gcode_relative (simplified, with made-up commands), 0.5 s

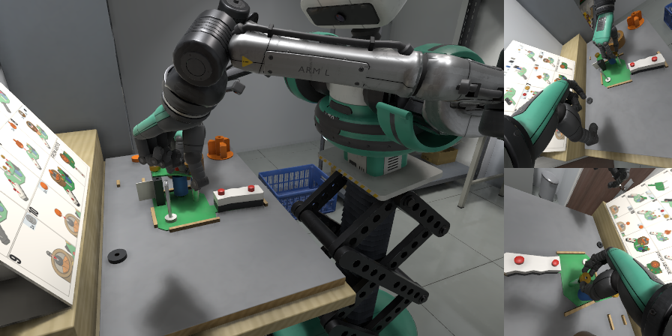R 463 -52 112, 0 1 -100, 62 79 0, 17, tips 16 33 124, 24 64 125, 5 64 125, -10 41 57, -22 42 51. L 526 199 212, 1 -1 -100, -35 94 -1, 37, tips 15 -11 113, 15 -83 114, 7 -44 74, -10 -40 66, -21 -39 60. Base. Camera 587 643 440, -33 -84 -43, -93 36 -1

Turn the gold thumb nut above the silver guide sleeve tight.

T1 G91 G1 X-0.7 Y1.5 Z0.1 A-0.1 B0.2 C-43.7 S2.1
T2 G91 G1 X0.0 Y0.0 Z0.0 A0.0 B0.0 C0.0 S37.1
